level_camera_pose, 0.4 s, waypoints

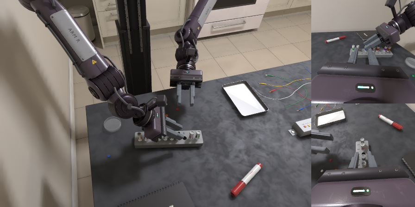R 66 585 397, 77 64 2, 3 0 -100, 26. L 94 549 491, -8 20 -98, -100 0 8, 30. Camera 642, -1 75 66, 100 1 0
R516646349577564502503500400026 L523637373492520402400500508030

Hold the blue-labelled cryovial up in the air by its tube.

R517646349577564502503500400026
